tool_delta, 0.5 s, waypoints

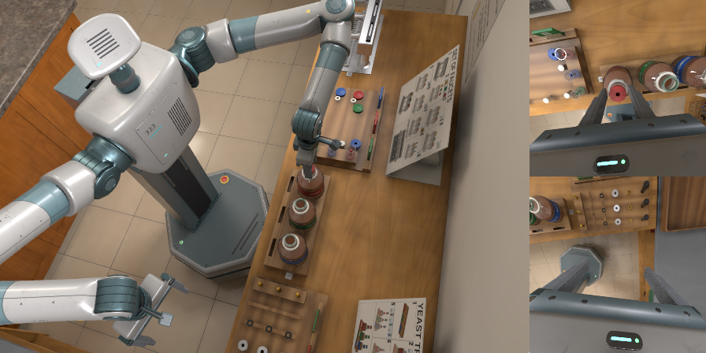R -384 962 122, 0 100 0, -52 0 -85, 128. L -12 1146 601, 0 100 0, -29 0 -96, 51. Base. Camera 1345, -13 89 45, 99 14 0

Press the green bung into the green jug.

R500500500500500500500 L496451474500500497505 B500500500
